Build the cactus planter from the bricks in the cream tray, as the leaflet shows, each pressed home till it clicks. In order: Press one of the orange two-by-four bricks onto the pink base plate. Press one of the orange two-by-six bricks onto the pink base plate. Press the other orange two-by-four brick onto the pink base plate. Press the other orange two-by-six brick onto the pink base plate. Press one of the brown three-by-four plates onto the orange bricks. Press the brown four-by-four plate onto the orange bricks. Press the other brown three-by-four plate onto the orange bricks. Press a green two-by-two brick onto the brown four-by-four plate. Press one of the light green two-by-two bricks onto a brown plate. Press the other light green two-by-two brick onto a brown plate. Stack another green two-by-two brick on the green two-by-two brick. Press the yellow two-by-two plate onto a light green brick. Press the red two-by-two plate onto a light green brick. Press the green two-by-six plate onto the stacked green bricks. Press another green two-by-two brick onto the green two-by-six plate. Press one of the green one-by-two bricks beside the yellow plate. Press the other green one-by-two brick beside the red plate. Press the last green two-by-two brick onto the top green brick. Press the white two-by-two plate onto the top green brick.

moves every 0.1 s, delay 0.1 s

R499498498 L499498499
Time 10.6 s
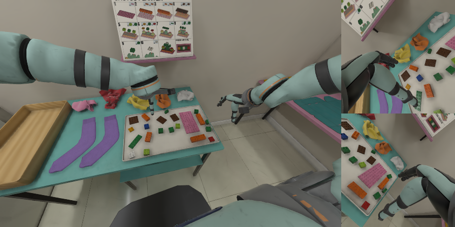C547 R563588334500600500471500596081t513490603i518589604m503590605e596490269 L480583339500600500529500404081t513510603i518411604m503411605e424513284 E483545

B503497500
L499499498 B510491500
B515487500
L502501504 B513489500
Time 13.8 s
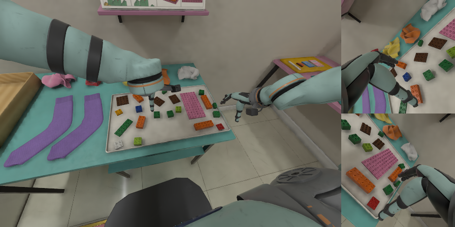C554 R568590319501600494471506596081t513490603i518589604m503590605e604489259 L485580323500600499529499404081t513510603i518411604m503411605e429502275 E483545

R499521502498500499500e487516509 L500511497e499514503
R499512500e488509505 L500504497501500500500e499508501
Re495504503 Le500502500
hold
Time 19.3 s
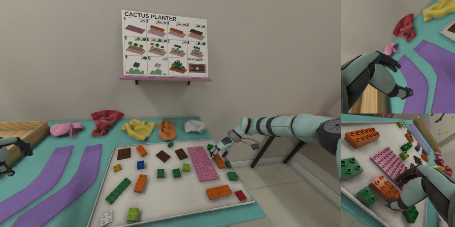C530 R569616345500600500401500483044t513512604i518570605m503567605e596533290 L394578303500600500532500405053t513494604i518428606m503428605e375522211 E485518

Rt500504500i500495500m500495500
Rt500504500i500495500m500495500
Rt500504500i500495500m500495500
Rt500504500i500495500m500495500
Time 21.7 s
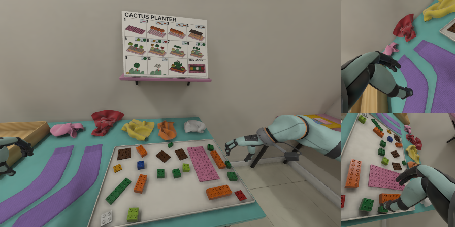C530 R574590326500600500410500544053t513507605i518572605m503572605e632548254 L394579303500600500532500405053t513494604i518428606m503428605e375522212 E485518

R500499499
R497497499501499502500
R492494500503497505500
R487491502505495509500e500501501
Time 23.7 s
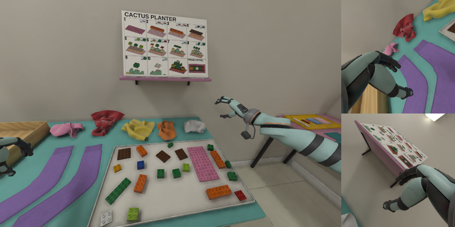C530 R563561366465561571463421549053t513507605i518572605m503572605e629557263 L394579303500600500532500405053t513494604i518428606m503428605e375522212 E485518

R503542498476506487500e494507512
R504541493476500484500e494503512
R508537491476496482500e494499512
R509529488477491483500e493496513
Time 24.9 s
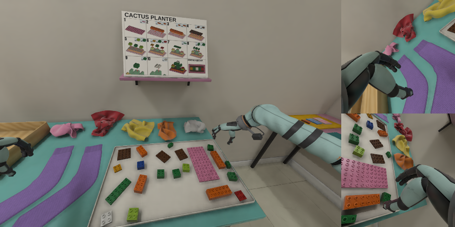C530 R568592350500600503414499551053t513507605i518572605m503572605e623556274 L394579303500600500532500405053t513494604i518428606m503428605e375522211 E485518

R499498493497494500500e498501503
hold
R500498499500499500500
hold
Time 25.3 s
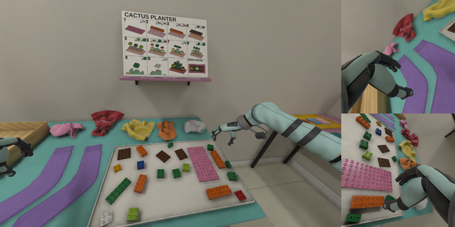C530 R567591347500600500410500544053t513507605i518572605m503572605e623556275 L394579303500600500532500405053t513494604i518428606m503428605e375522211 E485518

hold
R499499498
R493499496500500501500
R485499493500499501500
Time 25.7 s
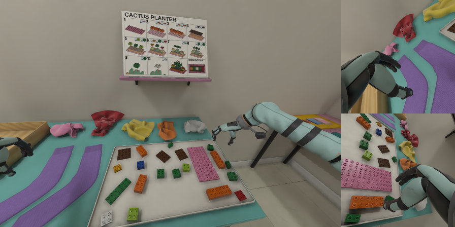C530 R567591347500600500410500544053t513507605i518572605m503572605e623556275 L394579303500600500532500405053t513494604i518428606m503428605e375522211 E485518

R471498488500497500500
R458498484500496500500
R449498481500496500500
R445498479500495501500
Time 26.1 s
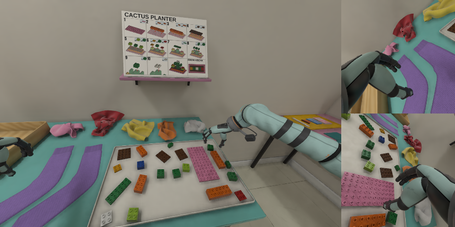C530 R552591342500600500408500540053t513507605i518572605m503572605e621557278 L394579303500600500532500405053t513494604i518428606m503428605e375522211 E485518

R443501478500495501500
R443504478500495501500
R443509478500494501500
R443513478500494501500
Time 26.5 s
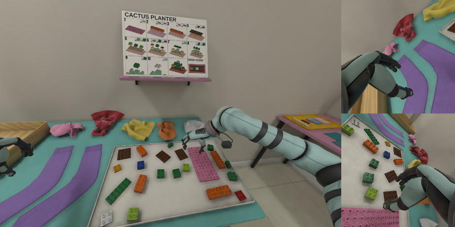C530 R527593333500600500405500533053t513507605i518572605m503572605e612562288 L394579303500600500532500405053t513494604i518428606m503428605e375522211 E485518

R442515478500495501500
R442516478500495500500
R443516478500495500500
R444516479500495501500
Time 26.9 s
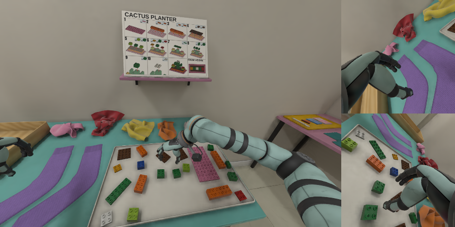C530 R502600324501600499403501525053t513507605i518572605m503572605e596569299 L394579303500600500532500405053t513494604i518428606m503428605e375522211 E485518

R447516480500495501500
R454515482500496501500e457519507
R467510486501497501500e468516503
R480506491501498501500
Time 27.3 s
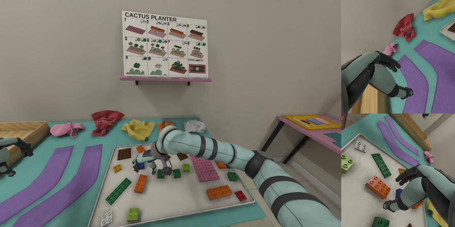C530 R480607316500600499402501518053t513507605i518572605m503572605e576577305 L394579303500600500532500405053t513494604i518428606m503428605e376522211 E485518

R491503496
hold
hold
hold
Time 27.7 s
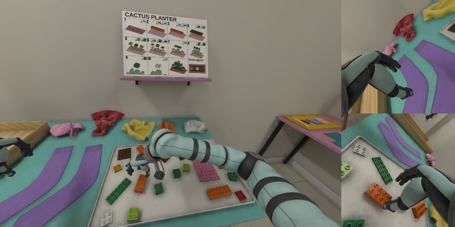C530 R476609315500600500401500517053t513507605i518572605m503572605e571579305 L394579303500600500532500405053t513494604i518428606m503428605e376522211 E485518

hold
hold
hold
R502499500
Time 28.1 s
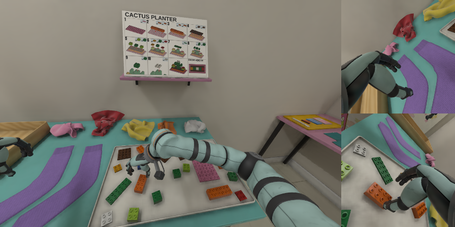C530 R476609315500600500401500517053t513507605i518572605m503572605e571579305 L394579303500600500532500405053t513494604i518428606m503428605e376522211 E485518

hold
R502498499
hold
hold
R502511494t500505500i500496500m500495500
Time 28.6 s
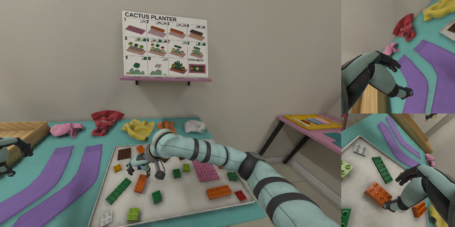C530 R477609315500600500401500517053t513507605i518572605m503572605e572579305 L394579303500600500532500405053t513494604i518428606m503428605e376522211 E485518

R504523490
R504523493i500496500m500495500
R502517497t500504500i500495500m500495500
R501509499t500504500i500495500m500495500
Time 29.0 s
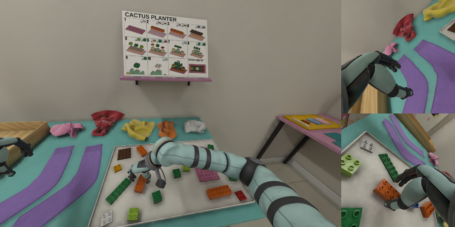C530 R478616313500600500401500517045t513511605i518569605m503568605e573584303 L394579303500600500532500405053t513494604i518428606m503428605e376522211 E485518

Ri500495500m500495500
R501499499t500504500i500494500m500495500
Rt500504500i500495500m500495500
Rt500504500i500494500m500495500
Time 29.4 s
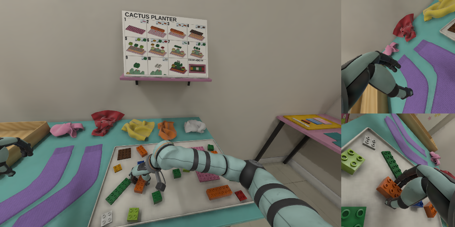C530 R478619313500600500401500517035t513515605i518563606m503562605e573585302 L394579303500600500532500405053t513494604i518428606m503428605e376522211 E485518

Rt500505500i500494500m500495500
Rt499500500i500494500m500499500
Rt500507499i500496499m500498499
R501497499t501519495i500489497m500495498
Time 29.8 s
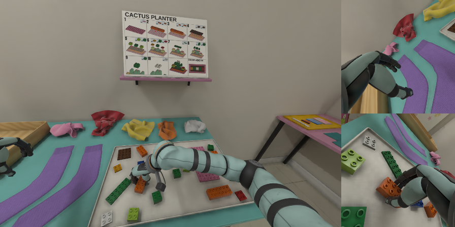C530 R478619313500600500401500517029t513517605i518558606m503558606e573585302 L394579303500600500532500405053t513494604i518428606m503428605e376522211 E485518

R501494499t503531489i499483493m500491496
R502486500500499500500t503532488i499481493m500490496
R506479501t503532488i499479492m500488496
R519478503500498500500t503531488
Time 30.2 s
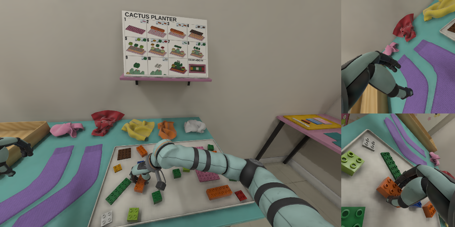C530 R478616313500600500401500516026t513519604i517557605m503558605e573584303 L394579303500600500532500405053t513494604i518428606m503428605e376522211 E485518

R532480506500496500500
R546488510500494500500
R556495513500493500500
R559499514499493500500e545495480
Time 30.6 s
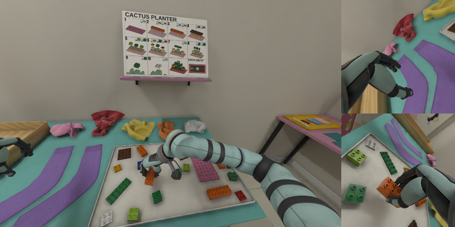C530 R491609316500600500401500511025t513519604i517557605m503557605e585578302 L394579303500600500532500405053t513494604i518428606m503428605e376522211 E485518

R559499514499493499500e541494478
R560499514500492499500
R560500514500492499500
R560502514499493499500
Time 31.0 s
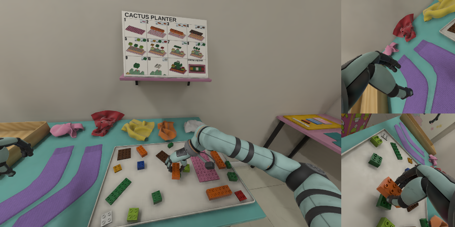C530 R516609322499600500400499500025t513519605i517557605m503557605e604574292 L394579303500600500532500405053t513494604i518428606m503428605e375522211 E485518

R559504514499493500500
R557508514500493500500
R553510512500493499500
R540508509500495499500
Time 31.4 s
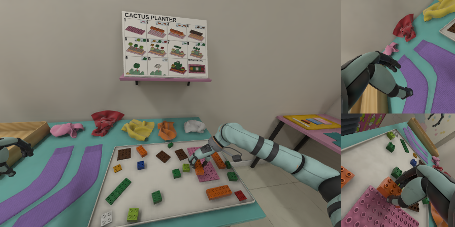C530 R541611328499600500401499489025t513519605i517557605m503557605e616570282 L394579303500600500532500405053t513494604i518428606m503428605e375522211 E485518

R525505505500497499500
R512503502
hold
hold
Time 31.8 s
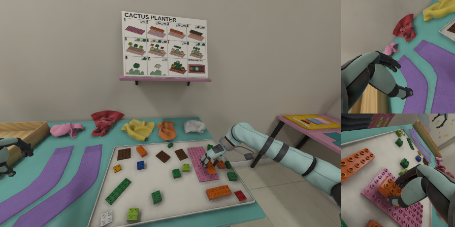C530 R553614331500600500401499484025t513519605i517557605m503557605e619569279 L394579303500600500532500405053t513494604i518428606m503428605e375522211 E485518

hold
hold
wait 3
R499501498500498500500
R499504498500497500500
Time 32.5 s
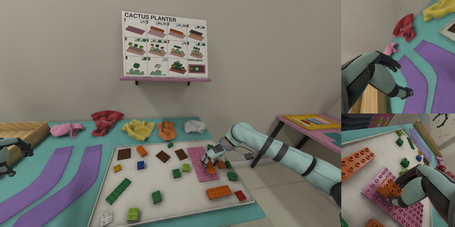C530 R553614331500600500401500484025t513519605i517557605m503557605e619569279 L394579303500600500532500405053t513494604i518428606m503428605e375522211 E485518

R500504498500498500500
R501503498
hold
R501500498
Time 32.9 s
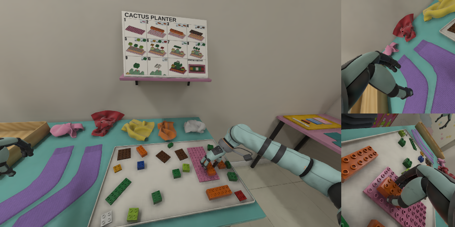C530 R553616331500600500402500481025t513519605i517557605m503557605e618571279 L394579303500600500532500405053t513494604i518428606m503428605e375522211 E485518

R501500499
hold
R500500501
Rt502531488m501488496
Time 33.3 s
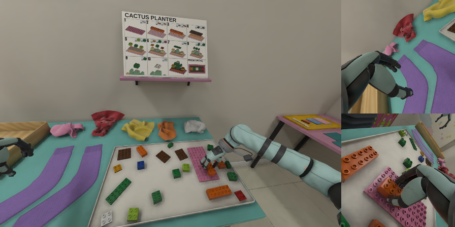C530 R553617331500600500402500481025t513519604i517557605m503557605e618571279 L394579303500600500532500405053t513494604i518428606m503428605e375522212 E485518

R499500500
hold
R499500499
R498500498
R499500498
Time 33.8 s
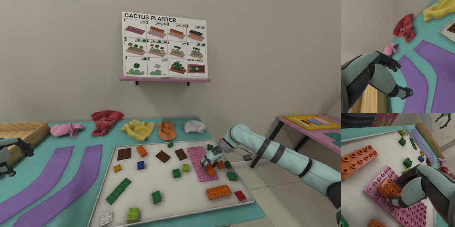C530 R553617331500600500402500481025t513519605i517557605m503557605e618571280 L394579303500600500532500405053t513494604i518428606m503428605e375522212 E485518

R500500498
R500502498
R500505499
R500507499
R500509499
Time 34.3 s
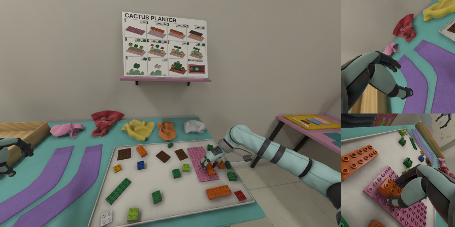C530 R553617331500600500402500481025t513519605i517556605m503556605e618571280 L394579303500600500532500405053t513494604i518428606m503428605e375522212 E485518

R500510499
R501511499
R501509499
hold
hold
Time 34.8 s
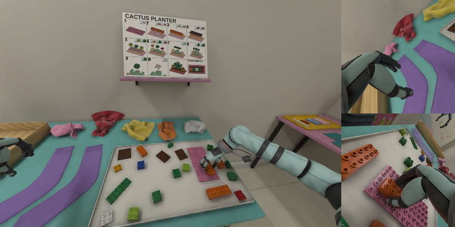C530 R553618332500600500402500481025t513518605i517556605m503556605e618572280 L394579304500600500532500405053t513494604i518428606m503428605e376522213 E485518

R500503499t502525492i500485495m501493497
R500498499t501509499i500495499m500497500
R500496499t500499500i500501500m500501500
R500493499i500501500
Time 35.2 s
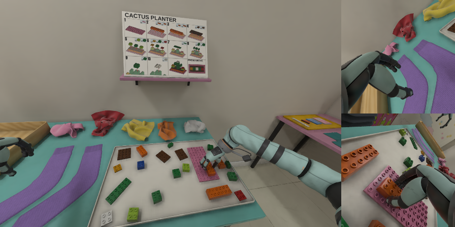C530 R553618331500600500402500481027t513517605i517556605m503557605e618572280 L394579303500600500532500405053t513494604i518428606m503428605e375522212 E485518

R501485499t499499500i500502500m500502500
R503479502t500498500i500502500m500502500
R510480511t500495500i500506500m500506500
R518484520t500492499i500511500m500511500
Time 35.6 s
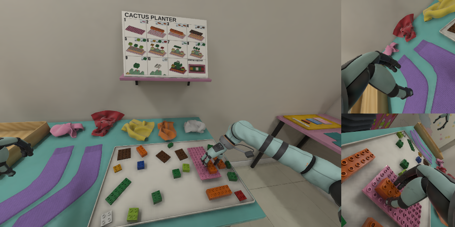C530 R554612332500600500402500481032t513515605i517559605m503559605e618569280 L394579303500600500532500405053t513494604i518428606m503428605e375522212 E485518

R525491528500501500500t500491499i500512500m500512500
R528496532t500494500
R523498526t500498500
R514499516m501502500
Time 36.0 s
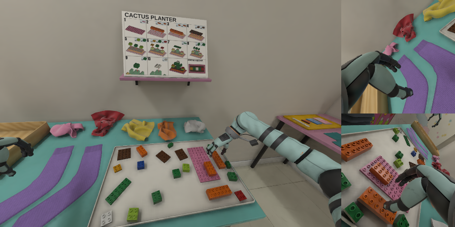C530 R564608344499600499402499482052t513506604i517571605m503571605e615567284 L394579303500600500532500405053t513494604i518428606m503428605e375522211 E485518

R507499506501501499500
hold
hold
hold
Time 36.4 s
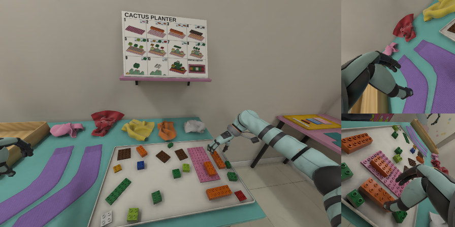C530 R567609347500600500402500483053t513507604i517572605m504572605e613568286 L394579303500600500532500405053t513494604i518428606m503428605e375522211 E485518

R503512495t500504500i501497500m500497500
R506524492500501500500t500506500i501495500m500495500
R505523494
R502517497t500505500i500495500m500495500
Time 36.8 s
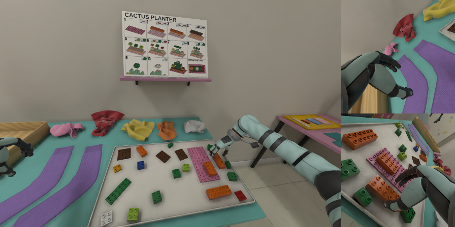C530 R569615345500600500401500483046t513510604i518568605m504569605e614570284 L394579303500600500532500405053t513494604i518428606m503428605e375522211 E485518

R500509498t500504500i500495500m500495500
Rt500504500i500495500m500495500
Rt500504500i500495500m500495500
Rt500504500i500495500m500495500
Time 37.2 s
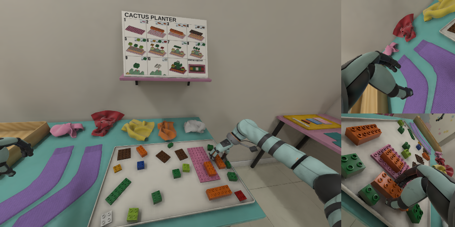C530 R569619345500600500401500483036t513515604i518563605m504563605e614572283 L394579303500600500532500405053t513494604i518428606m503428605e375522211 E485518

Rt500504500i500495500m500495500
Rt500504500i500495500m500495500
Rt500499500i499500500m500498500
Rt501511498i499494498m500497499
R500497499t502522494i499487496m500494498
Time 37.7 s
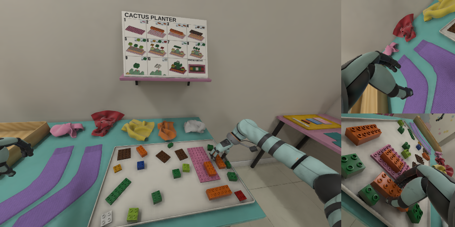C530 R569619345500600500401500483029t513517605i518559606m504559606e614572283 L394579303500600500532500405053t513494604i518428606m503428605e375522211 E485518

R500494499t503531489i500481493m500491496
R499490499
R496486500t502530489i499480493m500489496
R487480503
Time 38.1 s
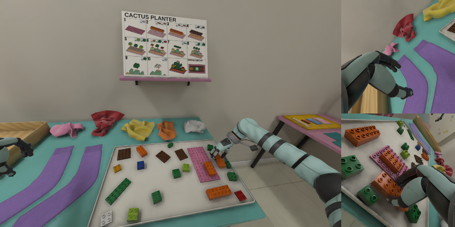C530 R569617345500600500401500484026t513520604i518558605m504558605e614571283 L394579303500600500532500405053t513494604i518428606m503428605e375522211 E485518

R476475505
R466481508
R462490510
R469500508
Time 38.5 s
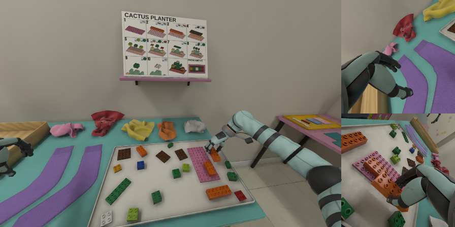C530 R559609348500600500401500483026t513519604i516557605m503558605e610569288 L394579303500600500532500405053t513494604i518428606m503428605e375522212 E485518

R480505504
R491504501
hold
hold
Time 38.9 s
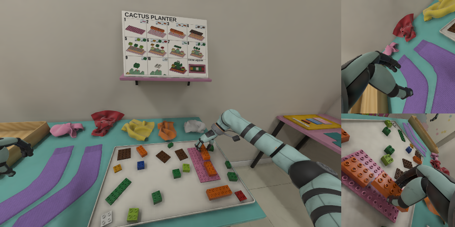C530 R550610351500600500401500483026t513519604i516557605m503558605e604572293 L394579303500600500532500405053t513494604i518428606m503428605e375522211 E485518

hold
R502500499501498500500
R503502499501497500500
R502505498500498500500
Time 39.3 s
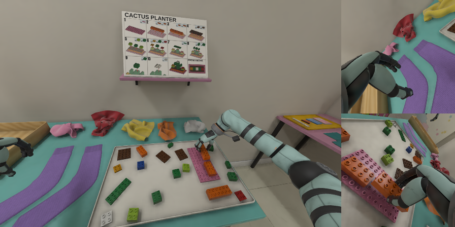C530 R550611351500600500402500482026t513519604i516557605m503558605e604572293 L394579303500600500532500405053t513494604i518428606m503428605e375522211 E485518

R501509498
R500510499
R500508499
R500505498
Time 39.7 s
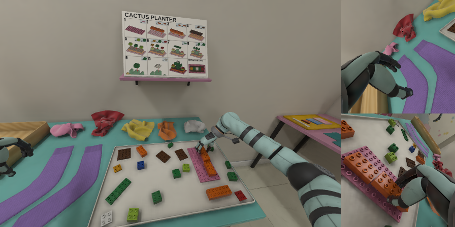C530 R550615351500600500402500481026t513519604i516557605m503558605e604574292 L394579303500600500532500405053t513494604i518428606m503428605e375522211 E485518

R501502497
R501500497
hold
R501499498
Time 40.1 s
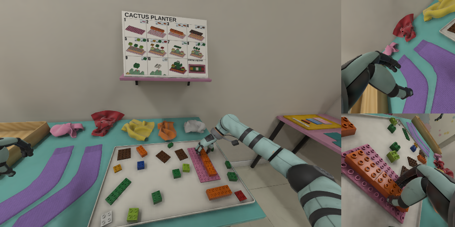C530 R550617350500600500402500481026t513519604i516557605m503558605e604575292 L394579303500600500532500405053t513494604i518428606m503428605e375522211 E485518

R501499499
R501499500
R500499500
R499499500
hold
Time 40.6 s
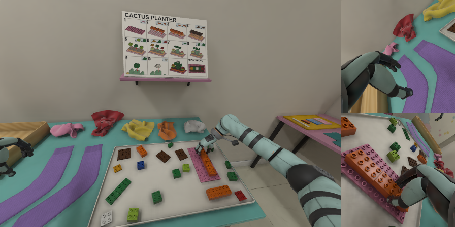C530 R550617350500600500402500481026t513519604i516557605m503558605e604575292 L394579303500600500532500405053t513494604i518428606m503428605e375522211 E485518

R499500499
R499500498
hold
R500500498t502530489i501481494
R500502498
R500505498
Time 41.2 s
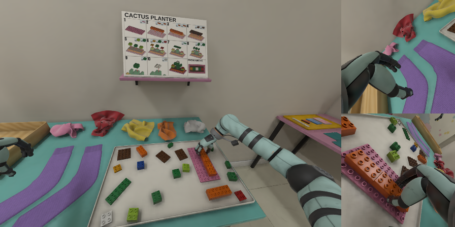C530 R550617350500600500402500481025t512519604i517557605m503557605e604575292 L394579303500600500532500405053t513494604i518428606m503428605e375522211 E485518

R500507498
R500510498
R501513498
R501515499t503531489
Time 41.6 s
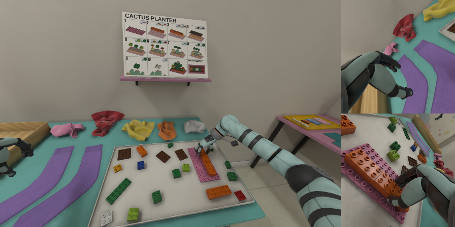C530 R550618351500600501402500481025t512519604i519556605m503557604e604576293 L394579303500600500532500405053t513494604i518428606m503428605e375522212 E485518

R501514499
hold
hold
R500505499t501516496i499491497m500495499
R500499499t499500500i500499500m500499500
